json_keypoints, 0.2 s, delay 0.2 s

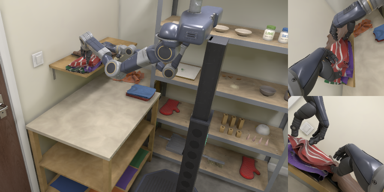R 680 -138 1204, 73 0 -69, 68 14 72, 26, tips 15 26 124, 21 67 126, 4 68 125, -13 68 121, -28 69 110. L 682 -1 1200, 18 -5 -98, -49 86 -13, 36, tips 15 -21 124, 21 -73 125, 4 -72 125, -13 -73 122, -28 -74 109. Base. Camera -221 1254 1837, 31 -80 -50, -91 -40 7
{"right": {"points": [592.3, -138.6, 1286.6, 664.0, -141.3, 1187.7, 695.3, -135.0, 1221.0], "thumb": [15.3, 26.3, 124.3], "index": [21.0, 67.4, 125.6], "middle": [4.2, 67.5, 125.3], "ring": [-12.5, 67.7, 121.4], "little": [-28.0, 69.5, 109.6]}, "left": {"points": [659.6, 4.5, 1318.0, 667.9, 23.2, 1196.5, 695.3, -25.4, 1203.9], "thumb": [14.9, -20.9, 124.3], "index": [20.7, -72.6, 125.4], "middle": [3.7, -71.8, 125.4], "ring": [-12.8, -73.2, 121.9], "little": [-27.5, -74.3, 109.4]}, "base": [0.0, 0.0, 0.000]}

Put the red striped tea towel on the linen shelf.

{"right": {"points": [593.8, -138.1, 1287.9, 665.5, -140.8, 1189.0, 696.9, -134.5, 1222.4], "thumb": [15.3, 25.8, 124.5], "index": [20.9, 67.6, 125.4], "middle": [4.2, 67.5, 125.5], "ring": [-12.5, 67.9, 121.1], "little": [-28.0, 69.7, 109.6]}, "left": {"points": [659.0, 5.5, 1318.1, 667.2, 24.2, 1196.5, 694.7, -24.3, 1204.0], "thumb": [14.8, -21.0, 124.3], "index": [20.7, -72.5, 125.1], "middle": [3.7, -72.0, 125.4], "ring": [-12.4, -72.3, 121.9], "little": [-27.5, -74.5, 109.4]}, "base": [-0.1, 0.0, 0.000]}
